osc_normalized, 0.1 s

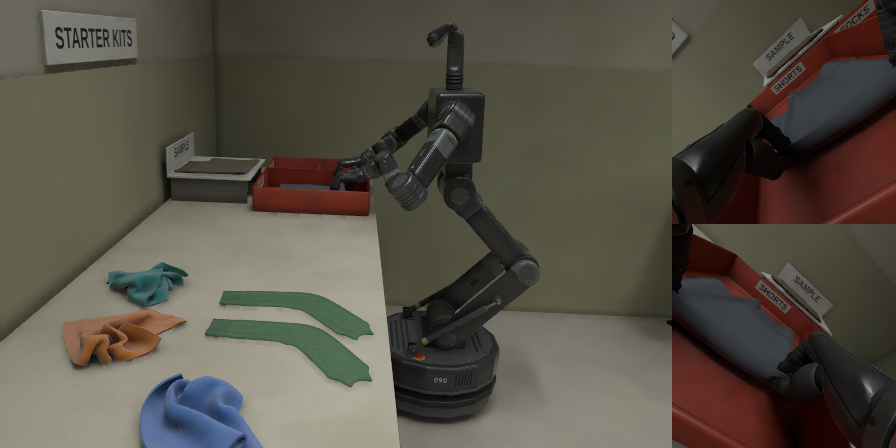R 416 -113 43, 37 4 -93, 92 11 38, 2, tips 15 32 124, 21 49 125, 2 48 126, -13 47 122, -28 49 109. L 414 98 43, 37 -3 -93, -92 9 -37, 4, tips 16 -33 125, 22 -52 126, 4 -52 127, -13 -47 122, -27 -49 109. Base. Camera 341 2279 602, 3 -96 -29, -100 -5 4

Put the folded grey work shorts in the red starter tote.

[0.000, 0.000, 0.000, 0.000, 0.000, 0.000, 1.00, 0.000, 0.000, 0.000, 0.000, 0.000, 0.000, 0.000, 0.000, 0.000, 0.000, 0.000, 0.000, 0.000, 0.000, 0.000, -0.003, 0.001, -0.003, 0.000, 0.000, 0.000, 1.00, 0.000, 0.000, 0.000, 0.000, 0.000, 0.000, 0.000, 0.000, 0.000, 0.000, 0.000, 0.000, 0.000, 0.000, 0.000, 0.000, 0.000, 0.000]
